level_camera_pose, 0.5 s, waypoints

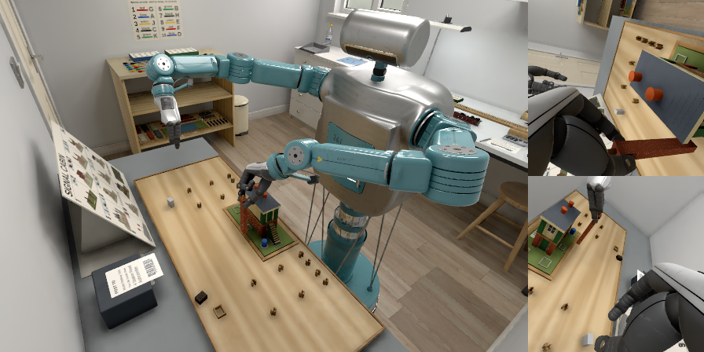R -255 461 796, 0 100 0, 31 0 -95, 12, tips 15 28 124, 15 66 125, 6 44 74. L -33 510 585, -45 85 -29, 54 0 -84, 5, tips 16 -33 124, 16 -61 125, 7 -45 63. Base. Camera 680, 2 59 81, 100 -4 0
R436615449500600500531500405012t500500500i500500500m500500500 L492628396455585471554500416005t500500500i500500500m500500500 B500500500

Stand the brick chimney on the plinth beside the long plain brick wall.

L494632406455585471554500416000t501491497i501510497
